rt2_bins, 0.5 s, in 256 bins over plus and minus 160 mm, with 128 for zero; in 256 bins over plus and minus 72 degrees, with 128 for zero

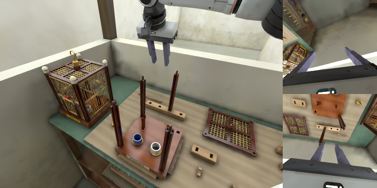R 594 -332 365, 24 -35 -90, 82 57 0, 46. L 340 383 430, 47 17 -87, -35 94 0, 128. Base. Head -25 37. Camera 149 -37 589, 72 -34 -60, -42 -91 0

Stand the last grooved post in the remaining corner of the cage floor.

0 112 77 93 128 128 128 164 128 128 128 128 128 128 0 128 128 128 128 128
